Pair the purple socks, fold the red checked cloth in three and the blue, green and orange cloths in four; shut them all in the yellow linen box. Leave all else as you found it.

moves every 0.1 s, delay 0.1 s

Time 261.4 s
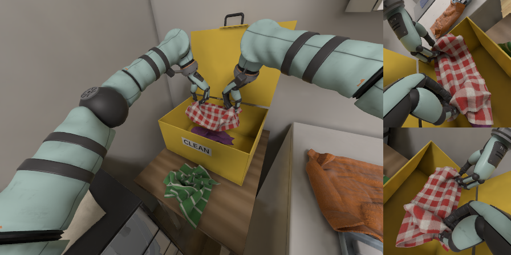C538 R534561346523596484446526580001t513537601i518551605m503552604e569525270 L503561368477596515406474522002t511466603i517452605m504451605e451530311 E520522

R502522500499500499500 L499522501
R502522500499500498500 L499521501
R502522500e497511504 L499521501501499501500
R502522500499501499500e496511503 L499521500501499502500
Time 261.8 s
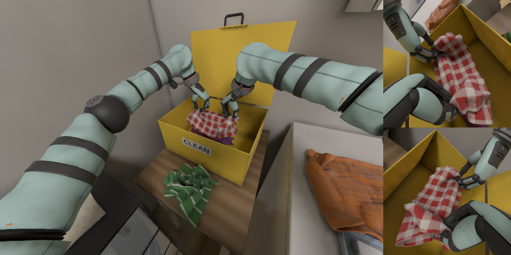C538 R534571347524596483446528579001t513537601i518551605m503552604e569530272 L503571369476596516406473522002t511466603i517452605m504451605e449536313 E520522

R502520499 L499520500
R503519499 L499519500500500501500
R503519499499500500500 L500518500500500501500
R503519498 L500519500
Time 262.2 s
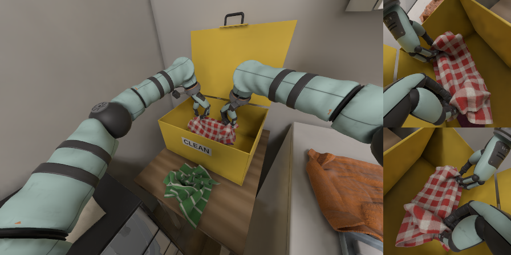C539 R534581348524595482447529580001t513537601i518551605m503552604e569534272 L503581370474595516407471521002t511466603i517452605m504451605e448540313 E520522

R503519499499500499500 L500519500500499501500
R503519499499500499500 L500518499
R503519499 L500518500500500501500
R503518498499500500500 L500517500500500502500
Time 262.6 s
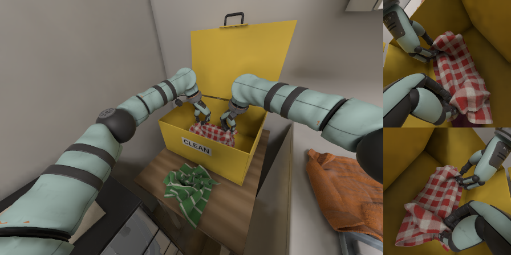C539 R534589349524595480447530579001t513537601i518551605m503552604e569539273 L503590370473595515407470521002t511466603i517452605m504451605e449545314 E520522

R503511498 L500511499
R503504497
hold
hold
